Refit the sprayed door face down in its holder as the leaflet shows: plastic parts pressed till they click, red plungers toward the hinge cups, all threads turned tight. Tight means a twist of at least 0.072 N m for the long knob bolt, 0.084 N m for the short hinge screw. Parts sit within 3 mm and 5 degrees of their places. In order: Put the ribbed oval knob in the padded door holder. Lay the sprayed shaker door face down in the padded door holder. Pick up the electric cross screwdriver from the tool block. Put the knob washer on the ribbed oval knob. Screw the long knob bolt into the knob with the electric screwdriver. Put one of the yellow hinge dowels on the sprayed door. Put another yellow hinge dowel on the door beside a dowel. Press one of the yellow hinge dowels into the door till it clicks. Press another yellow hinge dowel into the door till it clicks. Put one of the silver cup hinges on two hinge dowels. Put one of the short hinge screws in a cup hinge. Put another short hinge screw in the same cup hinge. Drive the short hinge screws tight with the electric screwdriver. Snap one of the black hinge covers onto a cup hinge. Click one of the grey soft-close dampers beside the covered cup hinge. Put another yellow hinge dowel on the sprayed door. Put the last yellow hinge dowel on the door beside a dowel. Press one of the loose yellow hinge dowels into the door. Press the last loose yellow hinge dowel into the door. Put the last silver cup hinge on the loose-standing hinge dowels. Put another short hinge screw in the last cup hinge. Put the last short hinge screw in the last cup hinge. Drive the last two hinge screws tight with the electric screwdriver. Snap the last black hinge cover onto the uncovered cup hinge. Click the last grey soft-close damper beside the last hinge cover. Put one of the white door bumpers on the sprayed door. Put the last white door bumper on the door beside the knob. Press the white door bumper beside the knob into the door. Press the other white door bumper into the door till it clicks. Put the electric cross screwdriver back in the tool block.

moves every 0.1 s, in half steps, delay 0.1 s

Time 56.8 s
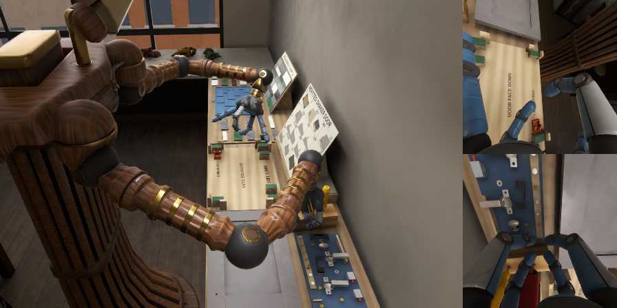C535 R567745485502600503429499571042t500468679i531501681m499530680r471501679e508673395 L507714595457571444458429443031t500525663i646500658m500475663r354500658e435661662

R554524483496492501500t500496500
R554524483497490499500
R552524484497490499500i501499500
R547522483497492499500t500501500i500499500r500499500
R540522486499494498500
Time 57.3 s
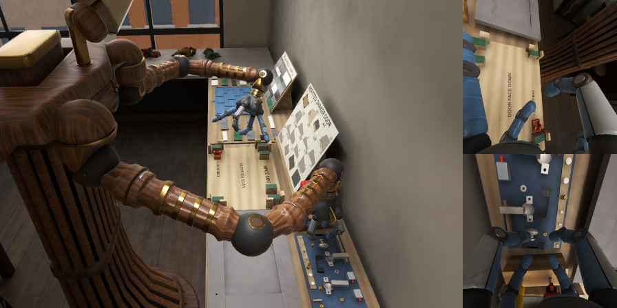C535 R582752481499600501423499564057t500461679i539501679m499538679r462501679e511672403 L507714595457571444457429443031t500525663i646500658m500475663r354500658e435661662

R525524491499496498500
R509526497
R501522497e503506514
R499516496
hold
